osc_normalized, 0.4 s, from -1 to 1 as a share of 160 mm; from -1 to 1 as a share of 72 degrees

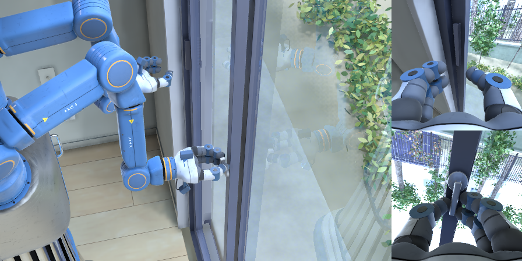R 564 -199 1085, 98 -16 -7, 15 98 -13, 9, tips 0 -20 117, 14 14 117, -15 8 114. L 552 222 1049, 91 39 -17, 39 -92 0, 30, tips 0 27 116, 15 -26 117, -15 -26 118. Camera 153 -1141 2367, 23 62 -75, 93 -36 -1

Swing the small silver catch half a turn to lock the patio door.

[-0.128, 0.001, 0.024, 0.080, 0.048, -0.008, 0.52, 0.000, -0.057, -0.002, 0.003, 0.054, -0.001, 0.001, 0.074, 0.015, 0.000, 0.000, 0.000, 0.000, 0.000, 0.000, 0.47, 0.000, 0.000, 0.000, 0.000, 0.000, 0.000, 0.000, 0.000, 0.000]
